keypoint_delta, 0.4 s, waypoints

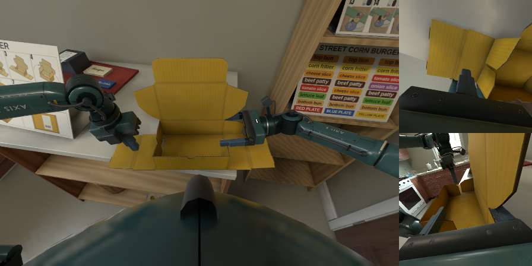R 73 398 346, -99 16 -1, 0 1 100, 94. L -201 414 293, 19 98 4, 98 -19 6, 0. Base. Head 0 50. Camera 471, 0 77 64, 100 0 0

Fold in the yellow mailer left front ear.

R500504500501504505501501496 L397513454549479524554488514 B500500500 E500500
